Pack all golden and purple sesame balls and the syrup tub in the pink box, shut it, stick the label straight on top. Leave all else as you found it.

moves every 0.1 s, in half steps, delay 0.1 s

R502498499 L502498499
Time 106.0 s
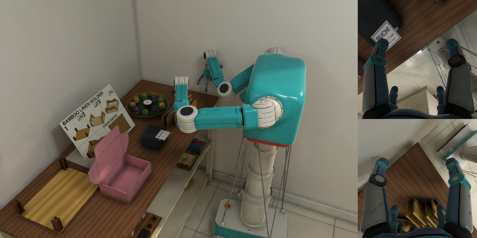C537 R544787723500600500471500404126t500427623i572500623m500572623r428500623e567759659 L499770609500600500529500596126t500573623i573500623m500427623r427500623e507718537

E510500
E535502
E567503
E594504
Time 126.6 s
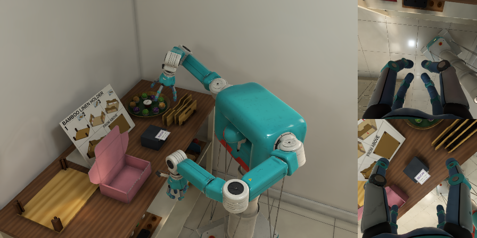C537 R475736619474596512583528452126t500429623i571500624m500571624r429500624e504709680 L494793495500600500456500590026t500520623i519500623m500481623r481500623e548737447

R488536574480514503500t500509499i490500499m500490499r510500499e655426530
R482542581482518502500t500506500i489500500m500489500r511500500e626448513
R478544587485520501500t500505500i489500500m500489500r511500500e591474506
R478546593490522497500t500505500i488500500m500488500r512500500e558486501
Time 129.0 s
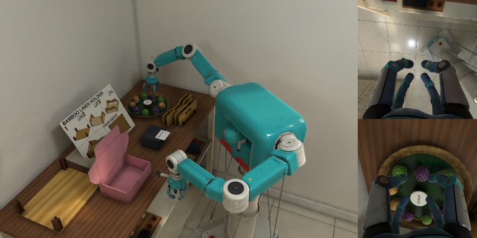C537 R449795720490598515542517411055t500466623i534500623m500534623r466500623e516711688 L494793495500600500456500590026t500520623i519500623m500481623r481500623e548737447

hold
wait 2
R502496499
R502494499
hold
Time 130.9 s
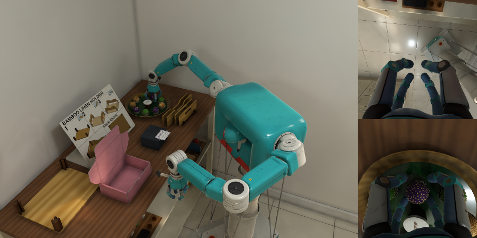C537 R451812723492598517537519409055t500466623i534500623m500534623r466500623e510720687 L494793495500600500456500590026t500520623i519500623m500481623r481500623e548737447

Rt500512500i488500500m500488500r512500500
Rt500509500i491500500m500491500r509500500
Rt500504499i493500498m500493498r507500498
Rt500506498i492500497m500491497r509500497
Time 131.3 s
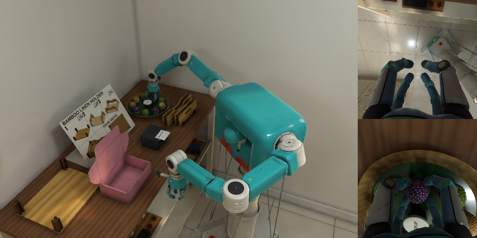C537 R451812723492598517537519409037t500476623i525500623m500526624r474500624e510720687 L494793495500600500456500590026t500520623i519500623m500481623r481500623e548737447

hold
hold
hold
R500482500i495500499
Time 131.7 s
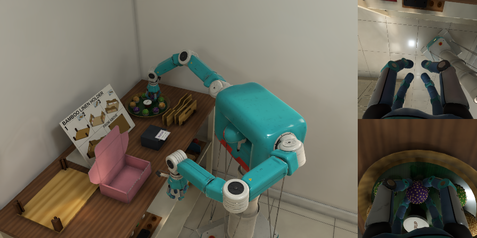C537 R451812723492598517537519409031t500478623i522500622m500522622r478500622e510720687 L494793495500600500456500590026t500520623i519500623m500481623r481500623e548737447

R501464497
R501448485m500494498
R502444465501500502500i495500498
R502452435r505500498
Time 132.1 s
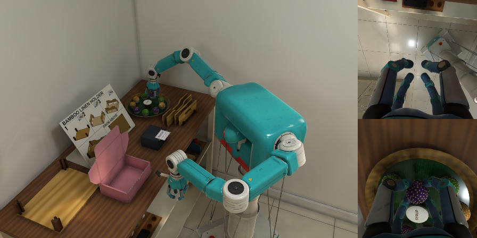C537 R451804721492598517537519409031t500478623i521500623m500522622r478500622e513716687 L494793495500600500456500590026t500520623i519500623m500481623r481500623e548737447

R504464409503500503500
R503474395503500503500
R502478393503500503500
R502482393501500504500
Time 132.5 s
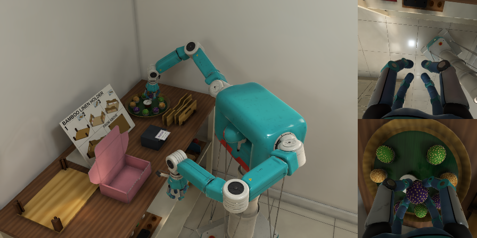C537 R451797701489598519537522410030t500478622i521500622m500522622r479500622e519708688 L494793495500600500456500590026t500520623i519500623m500481623r481500623e548737447

R502482393501500504500
R503484390501502504500
R502484391501502504500
R502484391501500504500
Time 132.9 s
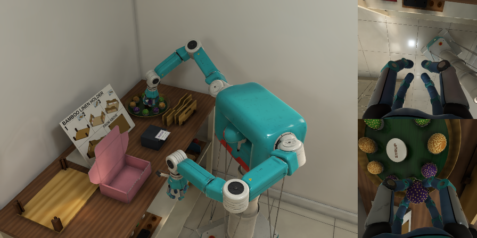C537 R451794678486597521536525410030t500478622i521500622m500522622r479500622e519706687 L494793495500600500456500590026t500520623i519500623m500481623r481500623e548737447

R502484393501500504500
R502486393501500504500
R500486392
R498488393501500502500e444530475
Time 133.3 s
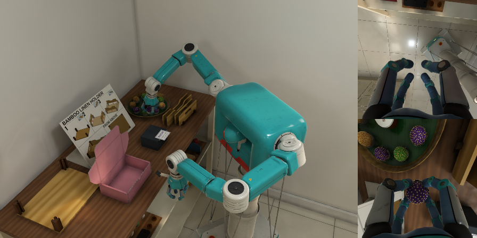C537 R451791655483596523535527410030t500478622i521500622m500522622r479500622e513710686 L494793495500600500456500590026t500520623i519500623m500481623r481500623e548737447

R498488393503500503500
R497486391
R498490393501502504500
R496488393
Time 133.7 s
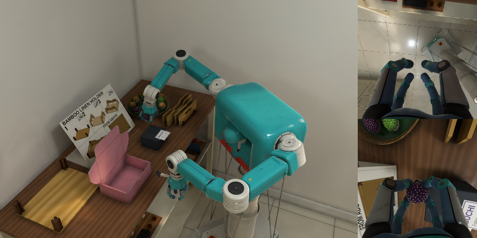C537 R450789632482595524534529411030t500478622i521500622m500522622r479500622e500717679 L494793495500600500456500590026t500520623i519500623m500481623r481500623e548737447

R493490392501500504500
R493490392
R491492393501500504500
R490492393
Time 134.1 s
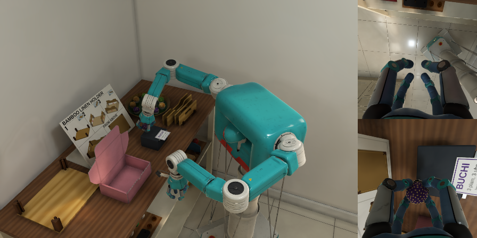C537 R449787611479595525533531411030t500478622i521500622m500522622r479500622e486725665 L494793495500600500456500590026t500520623i519500623m500481623r481500623e548737447

R487492392501500504500
R485492393503500503500
R483492393e466510393
R481492394501500504500e475504394
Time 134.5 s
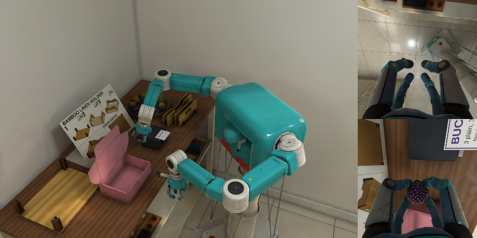C537 R445786585477593527532534411030t500478622i521500622m500522622r479500622e475731644 L494793495500600500456500590026t500520623i519500623m500481623r481500623e548737447

R478492395501502504500
R475494394501502504500
R471494396503500503500
R470500404503500503500
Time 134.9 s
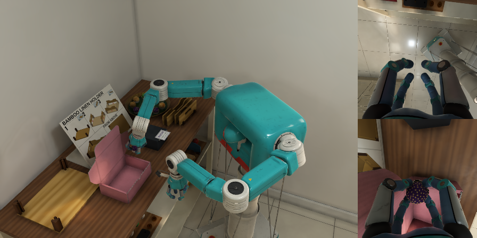C537 R439785562476593529530536412030t500478622i521500622m500522622r479500622e471732620 L494793495500600500456500590026t500520623i519500623m500481623r481500623e548737447

R470506417501500504500
R475520447499500504500
R481530477
R490522495501500502500
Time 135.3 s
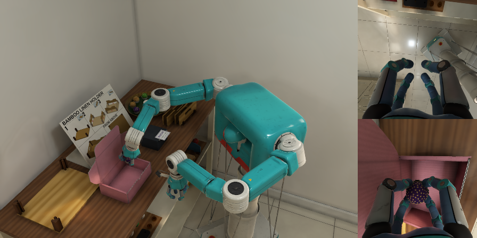C537 R433788547474592531529538412030t500478622i521500622m500522622r479500622e474733600 L494793495500600500456500590026t500520623i519500623m500481623r481500623e548737447

hold
hold
hold
hold
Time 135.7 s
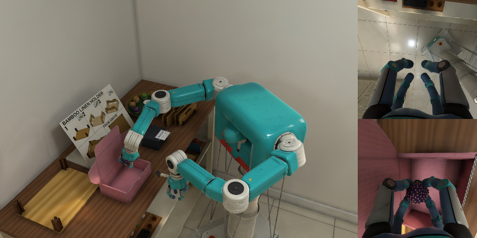C537 R432790547473591531529538412030t500478622i521500622m500522622r479500622e474735598 L494793495500600500456500590026t500520623i519500623m500481623r481500623e548737447

hold
R501516510
R499538520
R492556526
R489564523
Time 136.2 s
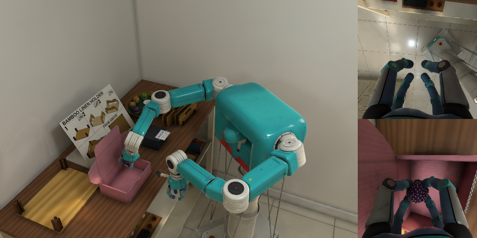C537 R432794549473591531529538412030t500478622i521500622m500522622r479500622e474737599 L494793495500600500456500590026t500520623i519500623m500481623r481500623e548737447

R490562520
R491554516
R491538512
R496526508
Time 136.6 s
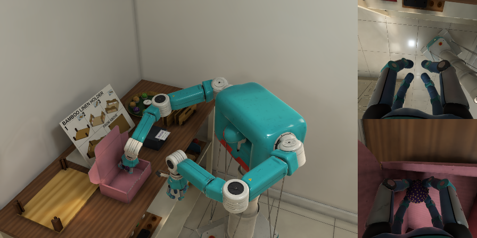C537 R430806553474591531529538412030t500478622i521500622m500522622r479500622e474744601 L494793495500600500456500590026t500520623i519500623m500481623r481500623e548737447

R499510504
R501502502
hold
hold
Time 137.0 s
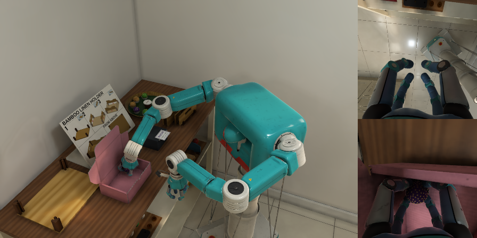C537 R429811554473591531529538412030t500478622i521500622m500522622r479500622e475746601 L494793495500600500456500590026t500520623i519500623m500481623r481500623e548737447

Ri496500499r505500499
Rt500499500i501500500m500499500r501500500
Rt500492501i508500502m500507501r493500501
Rt500488501i514500502m500512501r488500501
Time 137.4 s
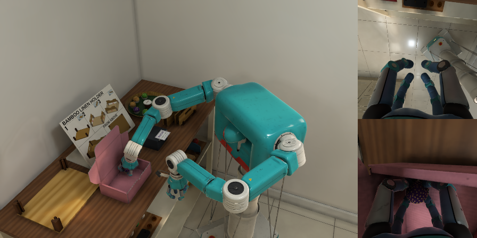C537 R429811554473591531529538412032t500477623i521500622m500522623r478500623e475746601 L494793495500600500456500590026t500520623i519500623m500481623r481500623e548737447

Rt500489500i513500501m500512500r488500500
R503498501m500512501r491500500
Rt500498500i504500500m500512501r496500500
Ri501500500m500512501r499500500
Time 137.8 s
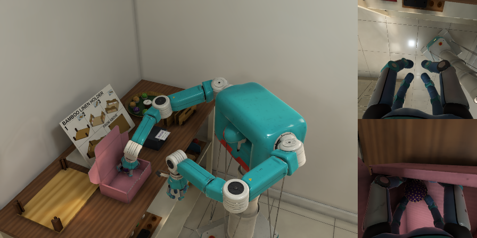C537 R429811554473591531529538412052t500465623i535500623m500530622r465500623e475746601 L494793495500600500456500590026t500520623i519500623m500481623r481500623e548737447

R502498499m500512502
R505486496m500512502
R510470492m500512502
R513448489m500507501
R521428493500502500500m500497500
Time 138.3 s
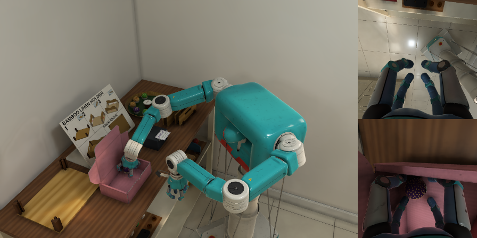C537 R429809553474591531529538412062t500465624i535500623m500540623r465500623e474745601 L494793495500600500456500590026t500520623i519500623m500481623r481500623e548737447

R536422517497502499500m500493500
R550426546497504497500
R552438575497504497500
R551452590497504499500
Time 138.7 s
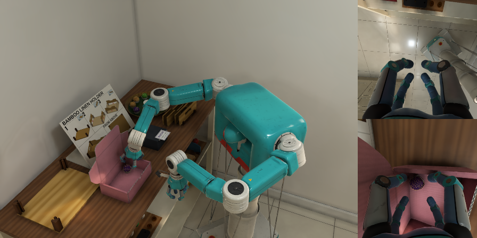C537 R436794556475592530528537411059t500465624i535500623m500537624r465500623e472737610 L494793495500600500456500590026t500520623i519500623m500481623r481500623e548737447

R543468602496506499500
R535478609496506501500
R526486614496508501500
R518490615496508501500
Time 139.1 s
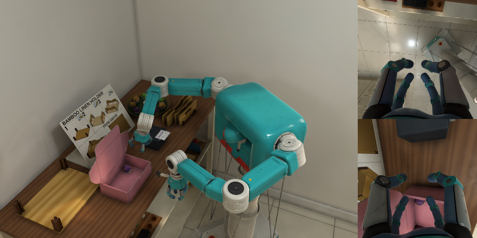C537 R445786577475593528525534409057t500465624i535500623m500536624r465500623e472732634 L494793495500600500456500590026t500520623i519500623m500481623r481500623e548737447

R509494614497510503500
R505496615495512504500
R498496613495514504500
R492496613493514505500
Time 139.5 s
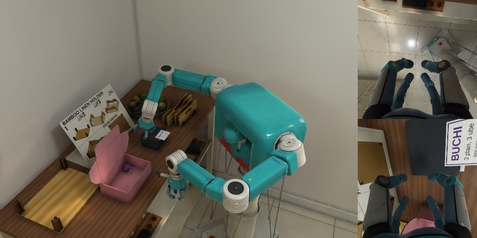C537 R447786601475593526518531407057t500465624i535500623m500536624r465500623e481728657 L494793495500600500456500590026t500520623i519500623m500481623r481500623e548737447

R485494614493516505500e564460579
R482494615493520505500
R478496612491522505500
R476498611491520505500
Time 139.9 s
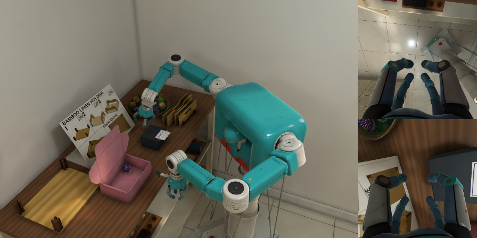C537 R444785626475594525505527404057t500465624i535500623m500536624r465500623e494721674 L494793495500600500456500590026t500520623i519500623m500481623r481500623e548737447

R471496610491520503500
R469496611491522503500
R467496609492524503500
R467496609492524503500
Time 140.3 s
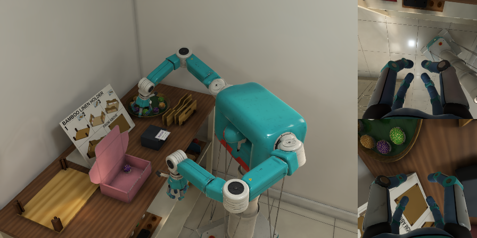C537 R438785649476595522489520403057t500465624i535500623m500535624r465500623e505715682 L494793495500600500456500590026t500520623i519500623m500481623r481500623e548737447

R467498609492522503500
R466498608494522502500
R464500608494522502500
R464504606494522500500
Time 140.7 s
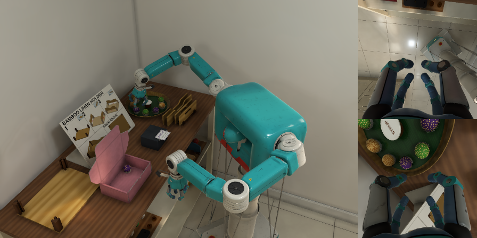C537 R431785673479596521472514405057t500465624i535500623m500535624r465500623e509714684 L494793495500600500456500590026t500520623i519500623m500481623r481500623e548737447

R466510601496520499500
R468516588496518501500
R478528563498514501500
R486536537
